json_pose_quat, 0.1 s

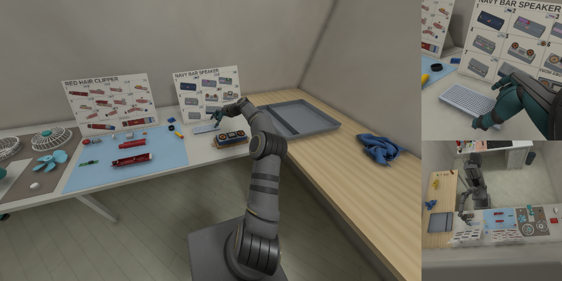R 656 -63 54, -1 58 -82, 100 1 -1, 48, tips 13 -2 104, 13 81 106, 5 36 62. Base. Head -16 44. Camera 19 136 549, 69 -20 -70, -27 -96 0
{"arm": {"position": [0.656, -0.063, 0.054], "rotation": [0.217, -0.671, -0.677, -0.211], "gripper": 0.048, "thumb": [0.013, -0.002, 0.104], "index": [0.013, 0.081, 0.106], "middle": [0.005, 0.036, 0.062]}, "base": [0.000, 0.000, 0.000], "head": [-0.278, 0.769]}

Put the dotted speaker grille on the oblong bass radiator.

{"arm": {"position": [0.660, -0.060, 0.050], "rotation": [0.218, -0.673, -0.673, -0.216], "index": [0.013, 0.081, 0.105]}}
